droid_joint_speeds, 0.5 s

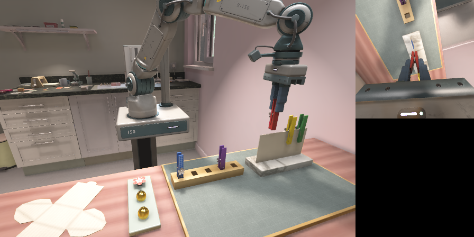R joints -23 38 24 74 -15 71 -32, 533 360 223, -1 0 -100, -98 20 1, 17. Torso joints 539. Base. Camera 925 -54 363, -91 25 -33, 27 96 -1

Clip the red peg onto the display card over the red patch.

[-0.05, 0.09, 0.05, -0.13, -0.06, 0.06, -0.22, 0.86, 0.000, 0.000, 0.000, 0.000]
